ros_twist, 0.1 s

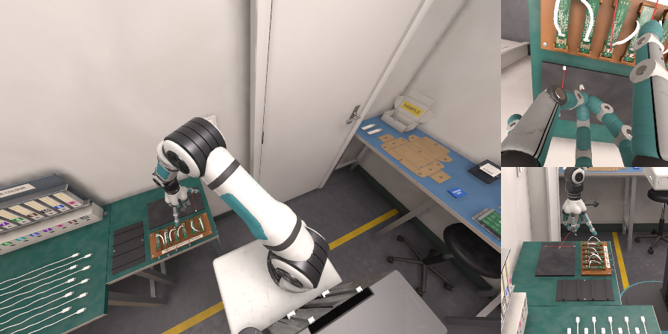R 529 305 918, 1 1 -100, 68 74 2, 0, tips 0 -6 143, 96 -31 143, 6 5 144, -6 5 144, -97 -32 142. Base. Camera 13 158 1731, 58 -26 -77, -40 -92 0

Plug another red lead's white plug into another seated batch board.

twist: {linear: {x: -0.043, y: -0.004, z: 0.001}, angular: {x: 0.09, y: 0.04, z: 1.86}}
gripper: {position: 0.000}
thumb: {thumb_x: 0.000, thumb_y: 0.000, thumb_z: 0.000}
index: {index_x: 0.000, index_y: 0.000, index_z: 0.000}
middle: {middle_x: 0.000, middle_y: 0.000, middle_z: 0.000}
ring: {ring_x: 0.000, ring_y: 0.000, ring_z: 0.000}
little: {little_x: 0.000, little_y: 0.000, little_z: 0.000}
cmd_vel: {linear: {x: 0.000, y: 0.000}, angular: {z: 0.00}}
